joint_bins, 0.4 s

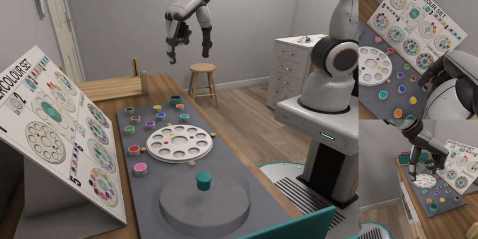R joints 33 -10 114 12 55 -60, 517 -186 202, 0 0 -100, 100 0 0, 65, tips 22 6 177, 22 123 178, 9 61 106, -14 57 94, -30 56 85. Torso joints 379. Camera 895 443 367, -42 -78 -47, -87 49 -4

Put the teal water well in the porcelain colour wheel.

138 143 131 145 116 108 86 128 136 128 128 123 128 128 128 128 128 128 128 128 128 128 128
